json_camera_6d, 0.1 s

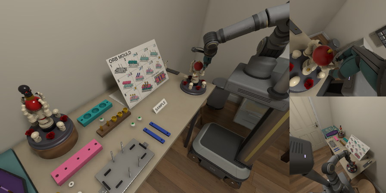R 370 -179 889, 1 78 62, 59 -51 63, 16, tips 13 19 104, 13 59 106, 5 36 59. Base. Camera 1400, 0 -77 -64
{"arm": {"position": [0.370, -0.179, 0.889], "rotation": [-0.807, -0.361, 0.466, 0.590, -0.506, 0.629], "gripper": 0.016, "thumb": [0.013, 0.019, 0.104], "index": [0.013, 0.059, 0.106], "middle": [0.005, 0.036, 0.059]}, "base": [0.000, 0.000, 0.000]}

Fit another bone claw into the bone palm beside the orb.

{"arm": {"position": [0.371, -0.180, 0.887], "rotation": [-0.807, -0.363, 0.466, 0.590, -0.506, 0.629], "gripper": 0.017, "thumb": [0.014, 0.018, 0.104], "index": [0.013, 0.059, 0.106], "middle": [0.005, 0.036, 0.061]}, "base": [0.000, 0.000, 0.000]}
